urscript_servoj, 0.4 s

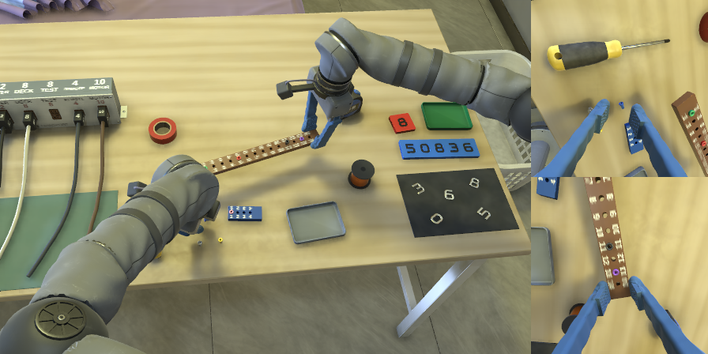R joints 72 20 -74 63 -143 106 105, 665 -127 86, 6 5 -100, 99 -13 5, 29. L joints 98 34 -125 91 99 -49 -67, 624 168 59, 28 -17 -95, 60 -74 31, 30. Camera 175 340 942, 44 -31 -84, -52 -86 5
servoj([1.2628, 0.3421, -1.2858, 1.1065, -2.4941, 1.8443, 1.8347]) # right
rq_move(196) # right
servoj([1.7057, 0.5881, -2.1818, 1.5885, 1.7359, -0.8587, -1.1694]) # left
rq_move(193) # left

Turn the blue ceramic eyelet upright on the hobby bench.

servoj([1.1946, 0.3115, -1.3190, 1.0010, -2.5060, 1.8033, 1.8427]) # right
rq_move(222) # right
servoj([1.6547, 0.3679, -2.1742, 1.2590, 2.1265, -1.1832, -0.8307]) # left
